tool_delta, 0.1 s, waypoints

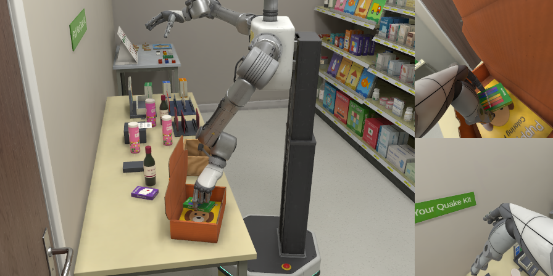R -241 348 2048, -62 64 -44, -72 -25 64, 104, tips 9 -10 133, 25 112 135, 7 113 135, -11 113 131. L -33 834 1301, -16 99 7, 40 0 92, 33, tips 13 -15 134, 16 -80 135, 7 -49 68, -11 -47 60. Base. Camera 907, 0 41 91, 100 1 0

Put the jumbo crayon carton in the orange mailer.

R499500500500500500500 L497500536501500499485t498484498i501514497m500500500r500501500 B500500500
